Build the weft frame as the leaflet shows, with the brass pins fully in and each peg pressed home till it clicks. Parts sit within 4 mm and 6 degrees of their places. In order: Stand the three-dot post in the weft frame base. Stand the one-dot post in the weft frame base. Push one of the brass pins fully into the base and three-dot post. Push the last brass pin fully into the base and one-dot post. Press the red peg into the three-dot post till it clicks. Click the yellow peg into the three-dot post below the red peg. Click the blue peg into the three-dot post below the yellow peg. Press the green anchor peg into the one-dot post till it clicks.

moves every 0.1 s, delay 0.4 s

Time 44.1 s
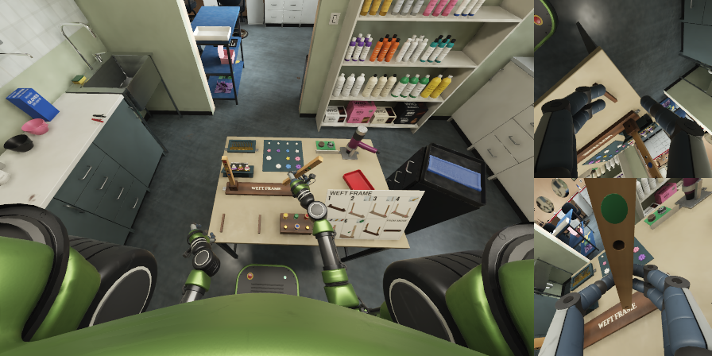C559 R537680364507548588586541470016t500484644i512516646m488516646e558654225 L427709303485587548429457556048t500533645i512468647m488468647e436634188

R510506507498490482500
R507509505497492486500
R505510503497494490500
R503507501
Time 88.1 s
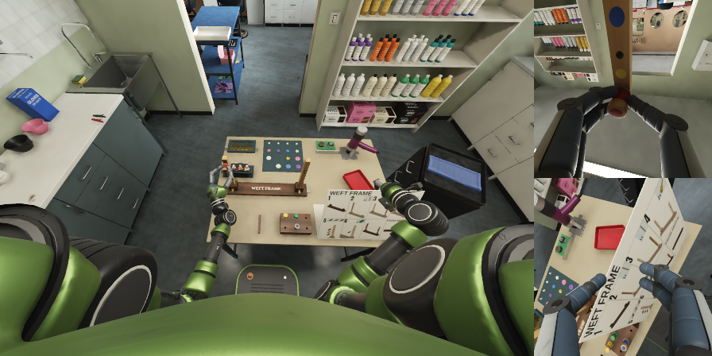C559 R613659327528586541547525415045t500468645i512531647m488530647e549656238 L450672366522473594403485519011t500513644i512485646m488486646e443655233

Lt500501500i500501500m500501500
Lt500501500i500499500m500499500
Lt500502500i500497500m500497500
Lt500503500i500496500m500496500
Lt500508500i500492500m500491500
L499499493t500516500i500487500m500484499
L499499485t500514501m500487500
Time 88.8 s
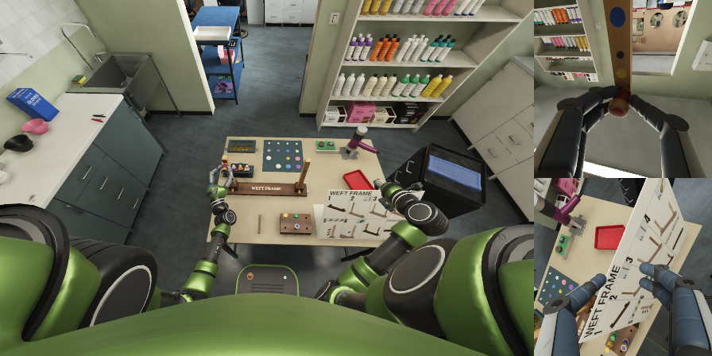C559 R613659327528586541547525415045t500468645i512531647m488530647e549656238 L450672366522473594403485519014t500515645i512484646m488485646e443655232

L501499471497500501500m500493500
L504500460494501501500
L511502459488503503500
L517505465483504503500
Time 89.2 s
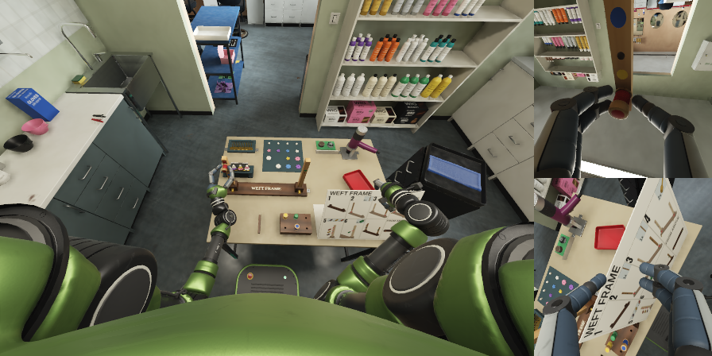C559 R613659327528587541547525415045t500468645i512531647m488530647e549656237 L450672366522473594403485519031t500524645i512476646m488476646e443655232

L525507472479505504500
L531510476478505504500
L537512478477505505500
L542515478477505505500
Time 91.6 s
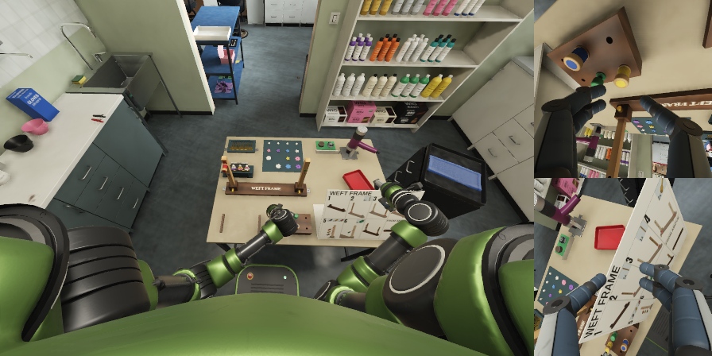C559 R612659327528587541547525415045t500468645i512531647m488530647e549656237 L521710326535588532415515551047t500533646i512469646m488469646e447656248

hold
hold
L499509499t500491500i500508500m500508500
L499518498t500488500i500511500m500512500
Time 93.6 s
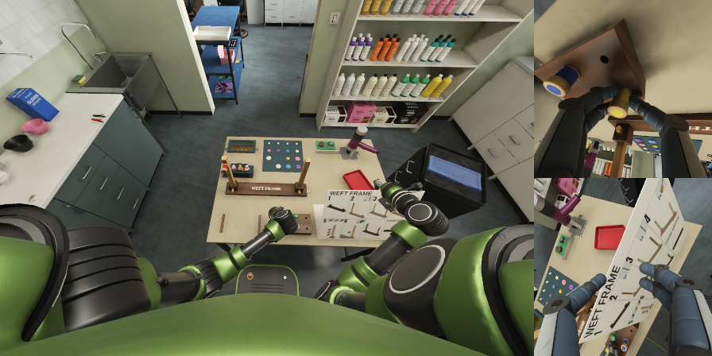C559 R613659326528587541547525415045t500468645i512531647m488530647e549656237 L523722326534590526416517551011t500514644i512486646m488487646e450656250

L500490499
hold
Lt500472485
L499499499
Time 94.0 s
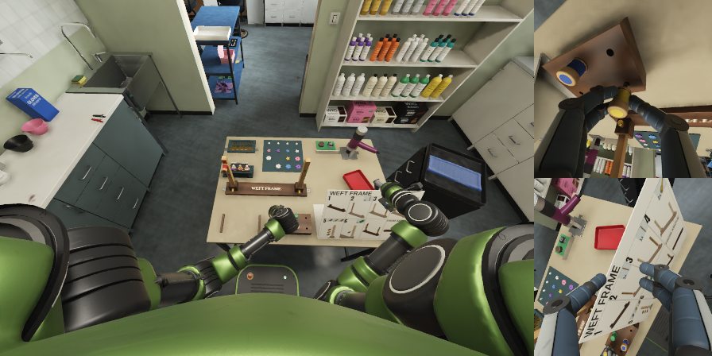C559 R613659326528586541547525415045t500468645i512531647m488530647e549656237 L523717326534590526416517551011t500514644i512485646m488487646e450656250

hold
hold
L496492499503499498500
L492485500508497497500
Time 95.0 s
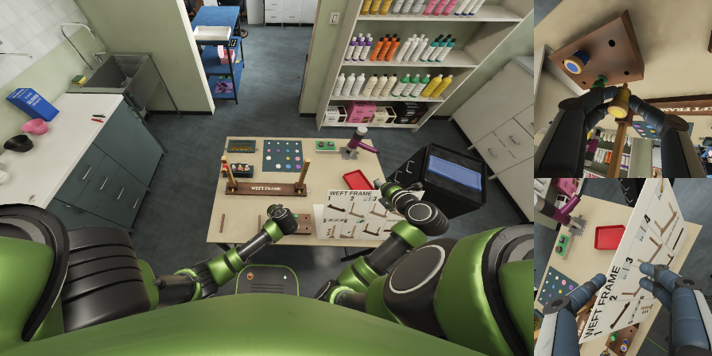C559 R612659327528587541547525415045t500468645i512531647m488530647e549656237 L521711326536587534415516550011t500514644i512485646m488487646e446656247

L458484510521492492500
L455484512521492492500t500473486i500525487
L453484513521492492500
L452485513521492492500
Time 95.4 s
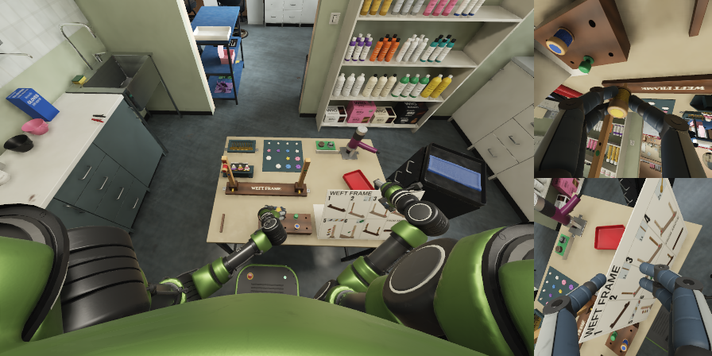C559 R613659327528587541547525415045t500468645i512531647m488530647e549656238 L512704329540573555412514545011t500514644i512485646m488487646e435655240

L451486514520492491500
L451487515520492491500
L451488516521492491500
L452489517521492492500
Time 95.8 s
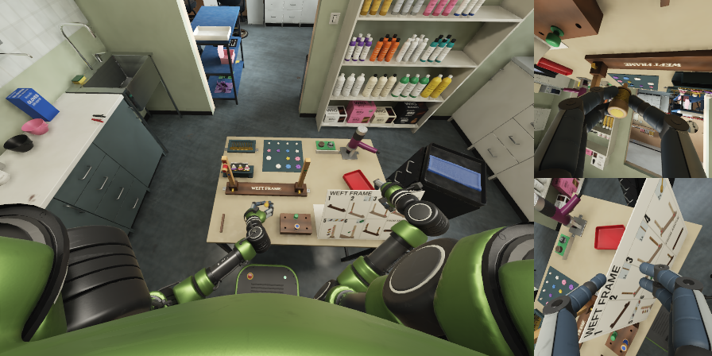C559 R613659327528586541547525415045t500468645i512531647m488530647e549656238 L497698334540554574409512540011t500514644i512486646m488487646e425652230

L453491518521492492500
L456491519520492492500
L459492519520492491500
L461493520520492491500
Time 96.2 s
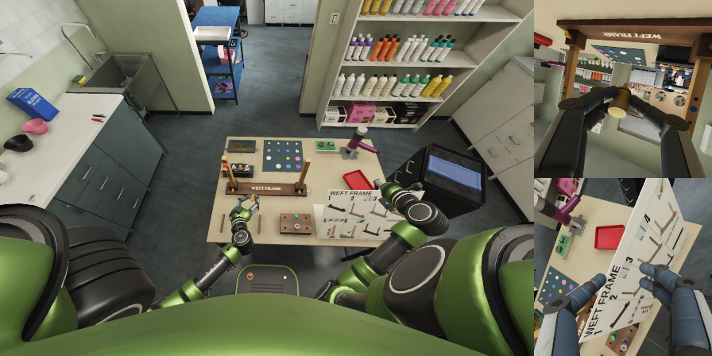C559 R613658327528586541547525415045t500468645i512531647m488530647e549656238 L480693339537530588407512535011t500514644i512486646m488487646e424650220

L465494520521491491500
L469495521520491492500
L475496520519492492500
L480496519518493493500
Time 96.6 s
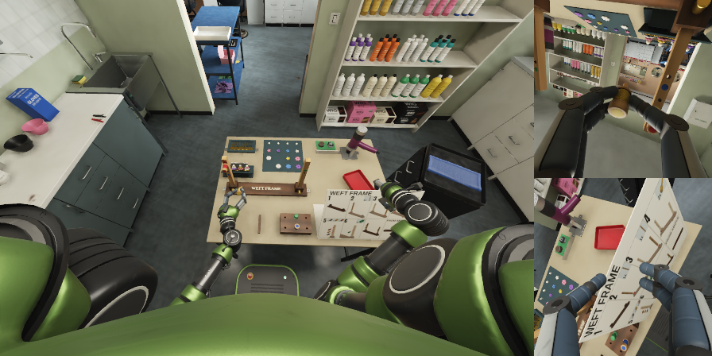C559 R613658327528586541547525415045t500468645i512531647m488530647e549656238 L465689346530505595405513529011t500514644i512486646m488487646e431650216

L486497518514495494500
L491498516510496496500
L495499511506497497500
L498499506
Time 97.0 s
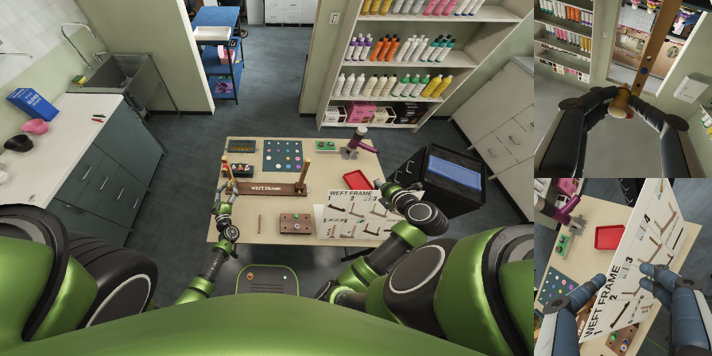C559 R613659327528586541547525415045t500468645i512531647m488530647e549656238 L453687353520480596404516523011t500514644i512486646m488487646e439653223

L499499502
hold
hold
L500499501
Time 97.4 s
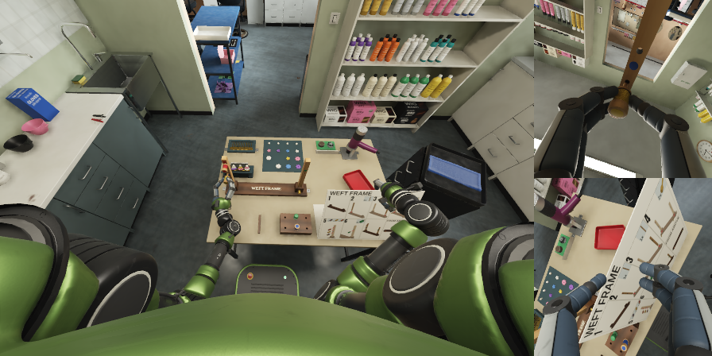C559 R613659327528587541547525415045t500468645i512531647m488530647e549656237 L449686359514466593404519521011t500514644i512486646m488487646e442655232

L500499503501500500500
L501499507t500474487i500526487
L500499509
L500499512
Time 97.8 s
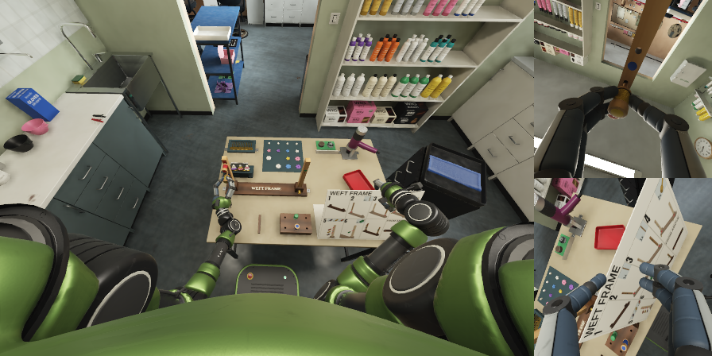C559 R613659327528586541547525415045t500468645i512531647m488530647e549656238 L449686360513465593404519520011t500514644i512486646m488487646e442655234

L500499513
L500499514
L501499515
L501499517
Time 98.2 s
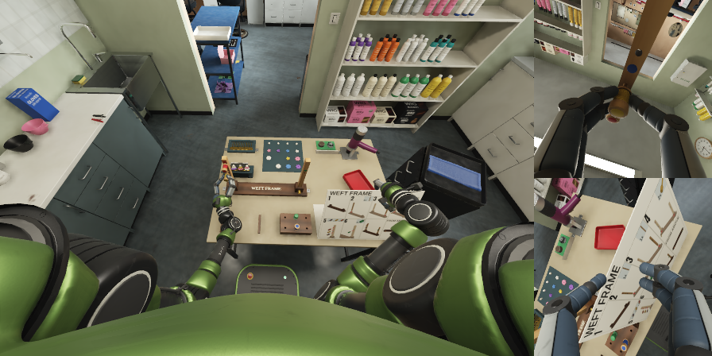C559 R613659327528586541547525415045t500468645i512531647m488530647e549656237 L449686362513464593404519520011t500514644i512486646m488487646e443655236

L501499517
L501499516
L500500510t500473485i500523490
L500500505t500472484i500523489
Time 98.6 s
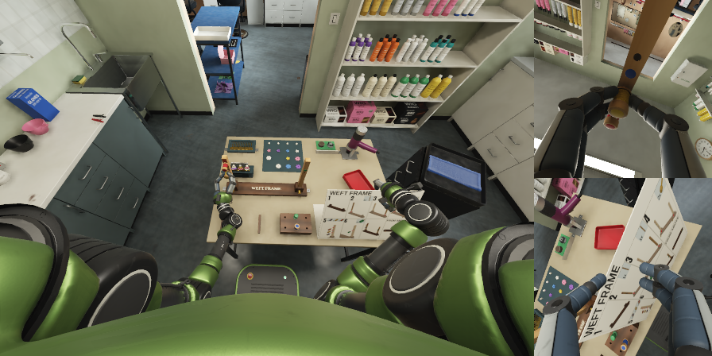C559 R613658327528586541547525415045t500468645i512531647m488530647e549656238 L449686367513464592404519521010t500514644i512486646m488487646e444656240

L500500499
L500500495t500471483i500525488m500524488
L500500493
L500500496
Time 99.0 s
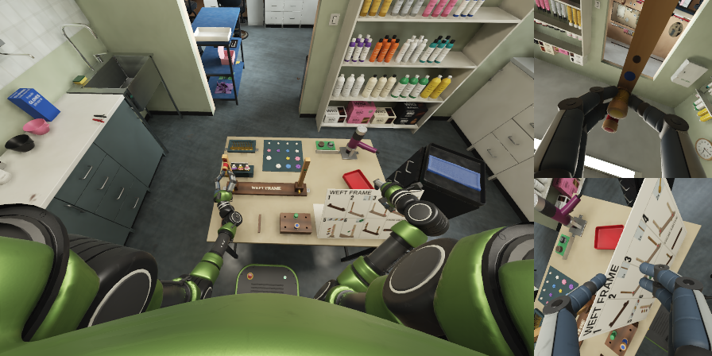C559 R613658327528586542547526415045t500468645i512531647m488530647e549656239 L449686369513464592404519521010t500513643i512485646m488487646e444656244

L500499499
hold
hold
hold
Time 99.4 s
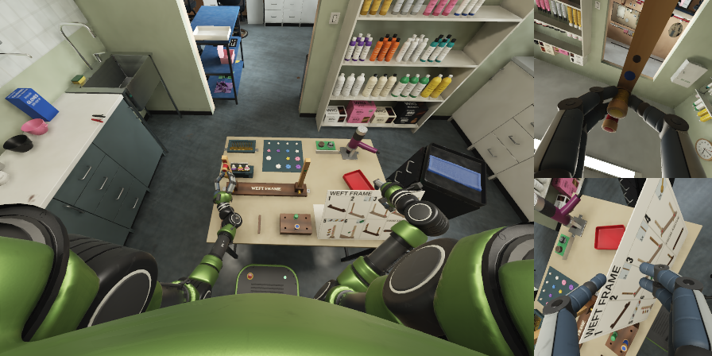C559 R613659326528587541547525415045t500468645i512531647m488530647e549656237 L449686366513464593404519520010t500513643i512485646m488487646e444656240

hold
Lt500484493i500513495m500513495
Lt500501500i500501500m500501500
Lt500501500i500499500m500499500
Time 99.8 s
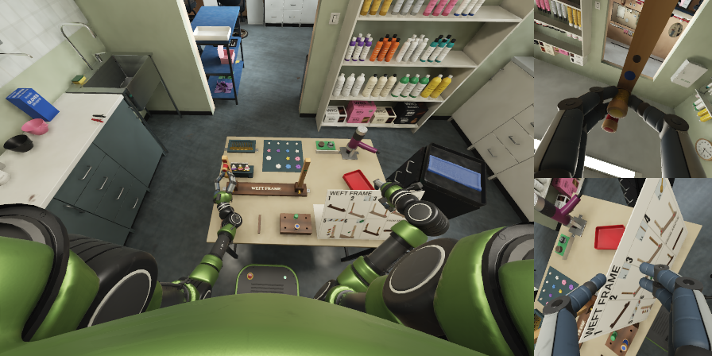C559 R613659327528586541547525415045t500468645i512531647m488530647e549656238 L450686367513464593404519520010t500513643i512485646m488487646e444656240

Lt500502500i500498500m500498500
Lt500503500i500497500m500497500
L500500498t500508500i500492500m500490499
L500500492t500517501i500484500m500482499
L500500484t500513501i500488500m500486500
L502499469497501501500t500508501i500493500m500492500
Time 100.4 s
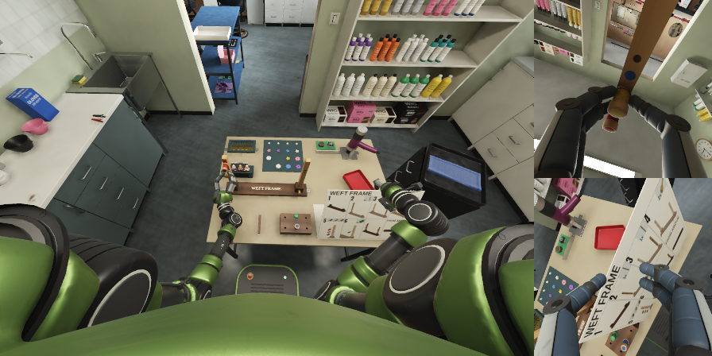C559 R613659327528586541547525415045t500468645i512531647m488530647e549656237 L450686367513464593404519520016t500516644i512482646m488484647e444656240

L505499458494502502500
L513500457488504504500
L521501462483505506500t500501500
L530502467479506507500
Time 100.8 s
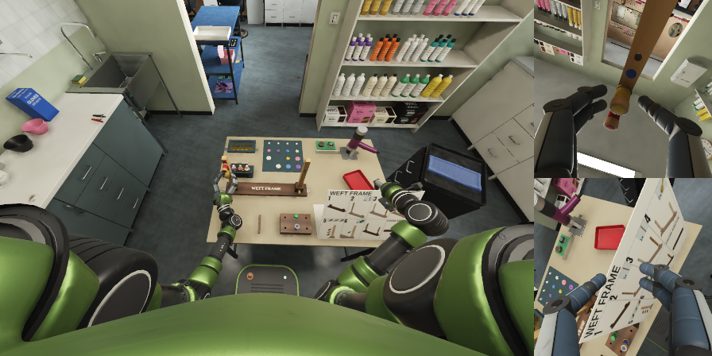C559 R613659327528587541547525415045t500468645i512531647m488530647e549656237 L450686364513465593404519520044t500531645i512469646m488469646e444656238

L537504469478507507500
L544505470478507507500
L549507470477507507500
L554508469477507507500
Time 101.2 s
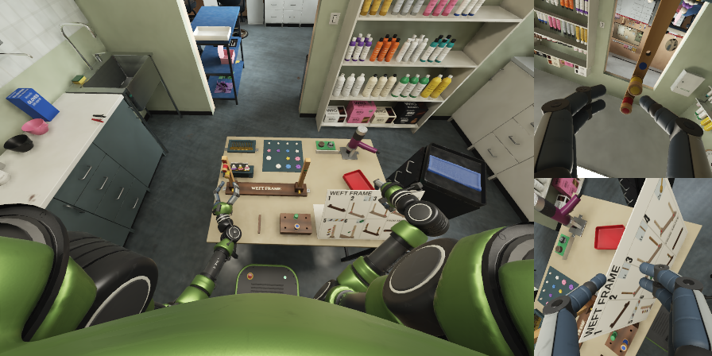C559 R613658327528586541547525415045t500468645i512531647m488530647e549656238 L455687351518480596404517521047t500532645i512469646m488468646e438653224

L558510469477507508500
L561512469477507508500
L563513470477507507500
L564514470476507507500
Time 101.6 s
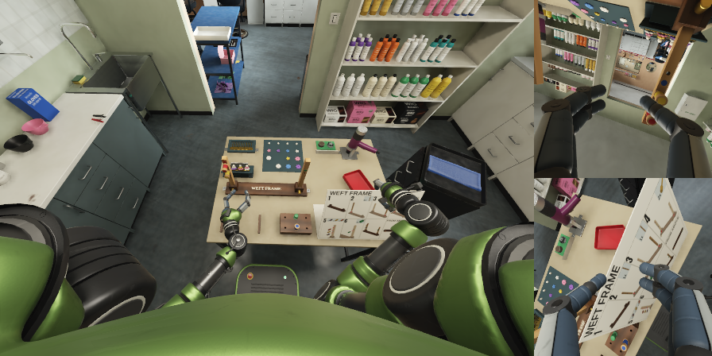C559 R613659327528586541547525415045t500468645i512531647m488530647e549656238 L470689341525507596404516524047t500533645i512469646m488468646e426650219

L565513472477507507500
L564514473477507507500
L562515475477507507500
L558516477476507508500
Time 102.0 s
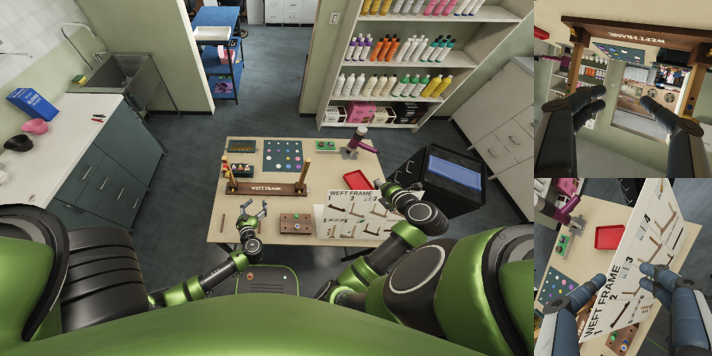C559 R613658327529586541547525415045t500468645i512531647m488530647e549656238 L491694330531534589405515527047t500533645i512469646m488468646e420651229

L555517479476507508500
L550517481476507507500
L544518484477507507500
L536518487478506507500
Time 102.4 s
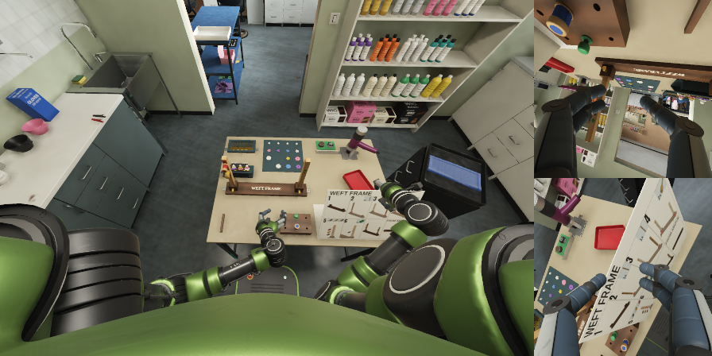C559 R613659327528586541547525415045t500468645i512531647m488530647e549656238 L512699321533559573406515531047t500533645i512469646m488468646e429654240

L529518490479506506500
L520517493483505505500
L513516495488503503500
L506512497493502502500
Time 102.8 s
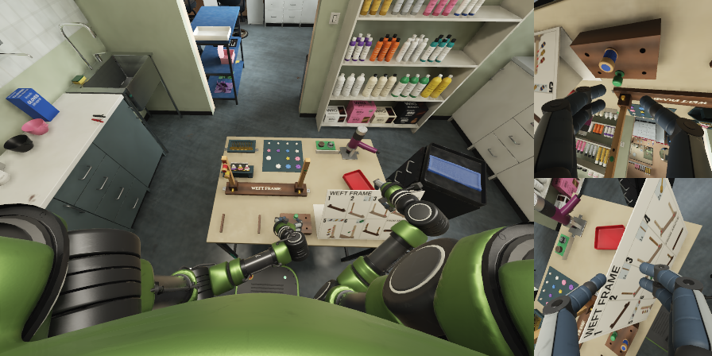C559 R612659327528587541547525415045t500468645i512531647m488530647e549656238 L529706315532579552407516534047t500533645i512469646m488468646e445656247

hold
L500502499
L499500499
hold
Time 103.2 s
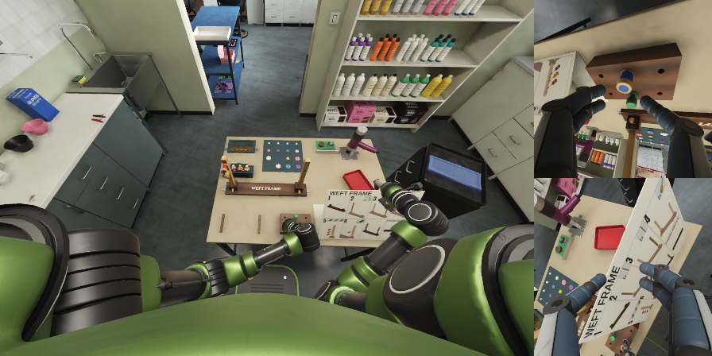C559 R612659327528587541547525415045t500468645i512531647m488530647e548656237 L536713312530589534408517535047t500533645i512469646m488468646e456655251

hold
L499509499t500492500i500508500m500508500
L498518498t500489500i500512500m500511500
L498522498t500488500i500512500m500511500
L499519498t500489500i500512500m500511500
L499513499t500490500i500511500m500511500
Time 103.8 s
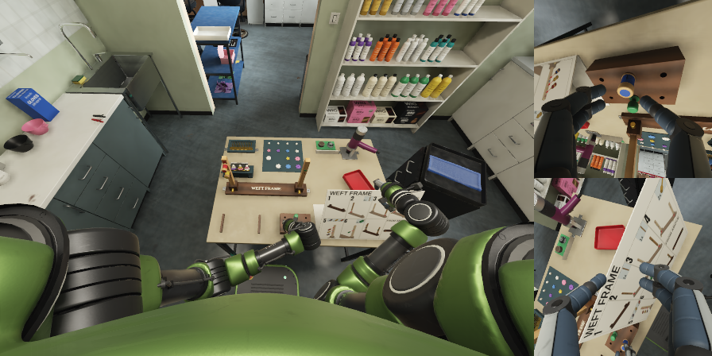C559 R613659327528587541547525415045t500468645i512531647m488530647e549656237 L536714312529590532408517536047t500533645i512469646m488468646e457655252

L499508499t500496499i500503499m500503499
Lt500487494i500509496m500510496
Lt500476486i500517491m500518491
L500501499t500471483i500522489m500523489
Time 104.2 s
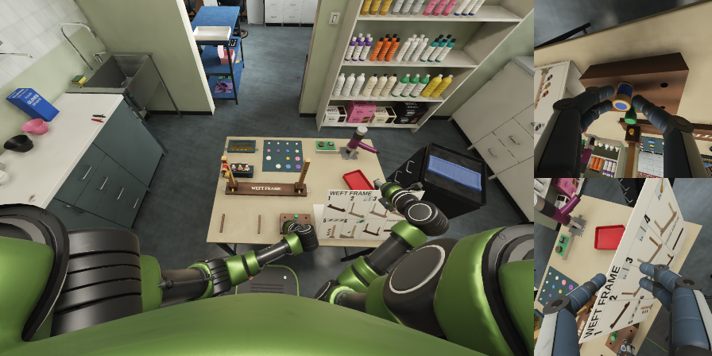C559 R612659327528587541547525415045t500468645i512531647m488530647e549656237 L536720312529590532408517536022t500520645i512481646m488480646e458655252

Lt500476487i500520491m500520491
Lt500473485i500524489m500523489
L501499499
L500495499
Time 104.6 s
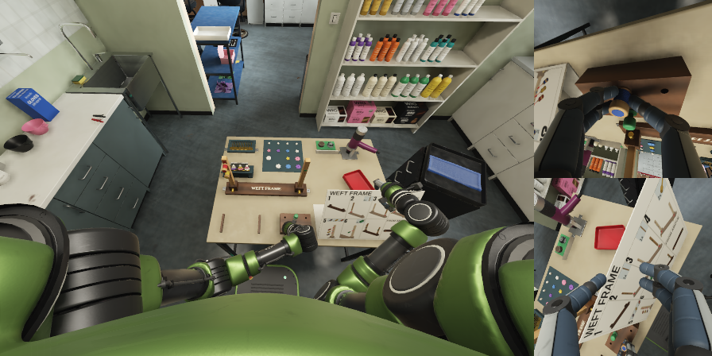C559 R613659327528587541547525415045t500468645i512531647m488530647e549656237 L536722312529590532408517536012t500514644i512486645m488484645e458655253

L500491499
L500484499500500499500
L501480499
L501480499
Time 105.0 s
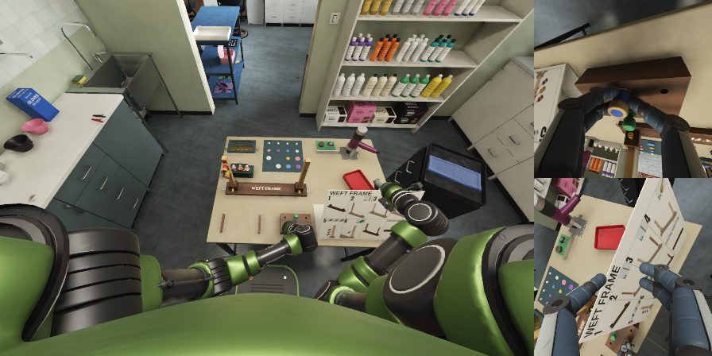C559 R613659327528587541547525415045t500468645i512531647m488530647e549656237 L536722312529590532408517536011t500513643i512486645m488485645e458655253

L501483499
L499490499t500476487i500521490m500522490
Lt500481491i500517493m500517493
Lt500483492i500516493
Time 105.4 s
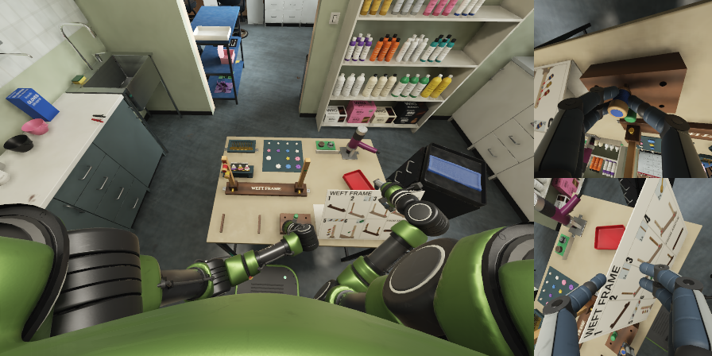C559 R613659327528587541547525415045t500468645i512531647m488530647e549656237 L536718312529590532408517536011t500513643i512486645m488485645e457655252

Lm500516493
L499499499t500482492
hold
L497495500502500500500
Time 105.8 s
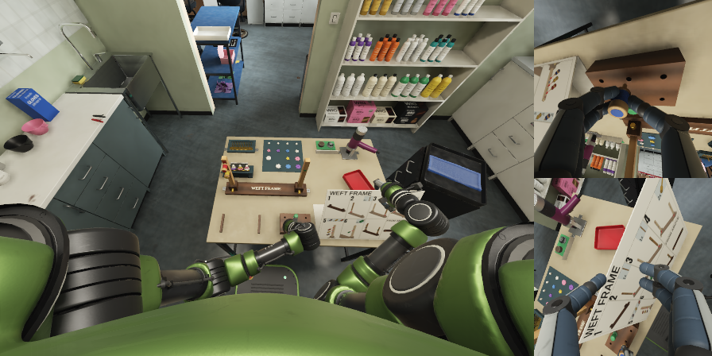C559 R612659327528587541547525415045t500468645i512531647m488530647e549656237 L536714312530590532408518536011t500513643i512486645m488485645e457655252

L493488501506499499500
L486483503511498498500
L478482506517496496500
L469483509521496495500
L461485512523495495500
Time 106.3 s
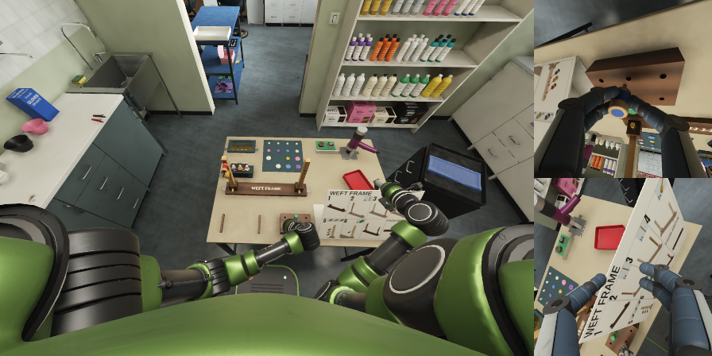C559 R612659327528587541547525415045t500468645i512531647m488530647e549656237 L536714312530590533408517536011t500514643i512486645m488485645e457655252

L455487515523496495500
L450488518523495495500
L445490520523495495500t500479490i500518492m500519492
L442491522523495495500t500476487i500521490m500521490
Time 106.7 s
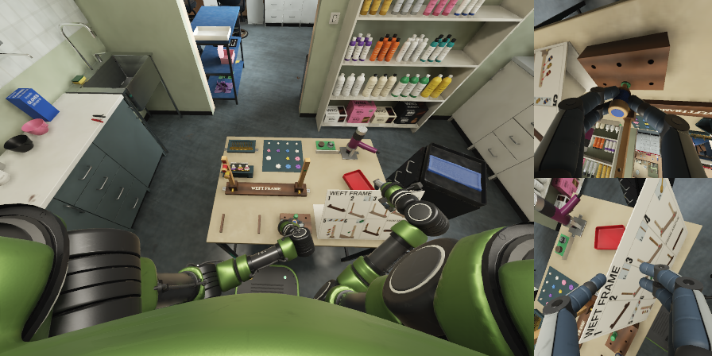C559 R612659327528587541547525415045t500468645i512531647m488530647e548656237 L530708314531582548408515535011t500514643i512486645m488485645e449656248

L439493524523495496500t500473485i500523489m500524489
L438494526523495496500
L438495526523495496500
L438496527523496496500
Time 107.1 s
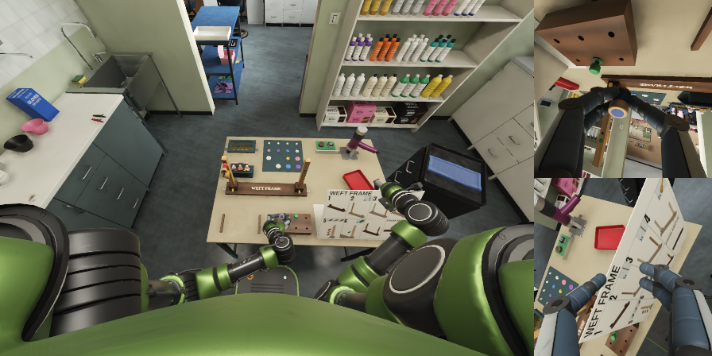C559 R613659327528587541547525415045t500468645i512531647m488530647e549656238 L514704321532565569406511533011t500514643i512486645m488485645e434655242

L439498528523496496500
L439499529523495495500
L441500530523495495500
L444501530523495495500
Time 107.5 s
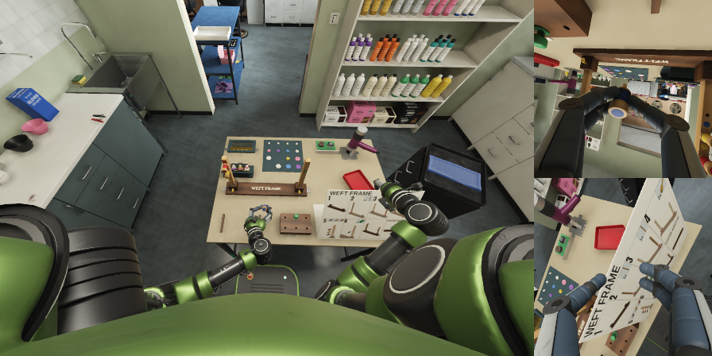C559 R613659327528586541547525415045t500468645i512531647m488530647e549656238 L493701330530542585405507530011t500513643i512487645m488485645e423652233

L449501530523495496500
L454502530523495496500
L461502529522495495500
L468502528521495495500t500476488i500521490m500522490
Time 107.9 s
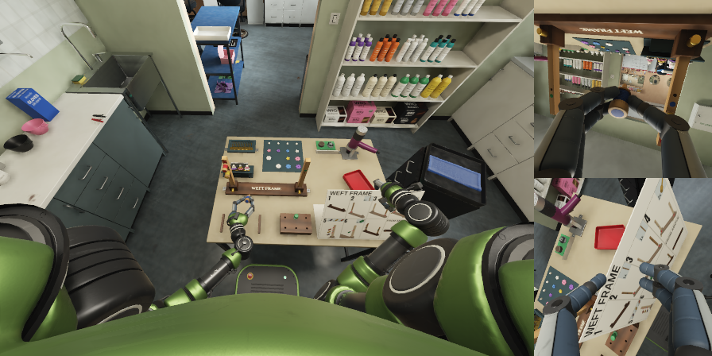C559 R613658327528586541547525415045t500468645i512531647m488530647e549656238 L473700340528516595404504527011t500513643i512487645m488485645e426651223

L477501525518496496500t500479490i500519492m500519491
L484500522514497497500t500483493i500516494m500516493
L491500516509498498500
L495499510t500482492i500516493
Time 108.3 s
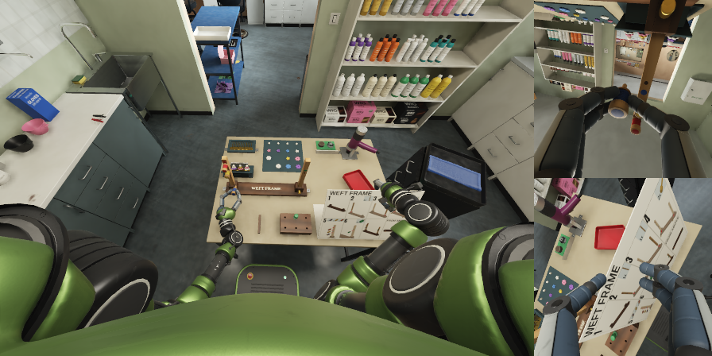C559 R613658327528586541547525415045t500468645i512531647m488530647e549656238 L456700351523489597403502523011t500513643i512487645m488485645e439654227

hold
hold
hold
hold
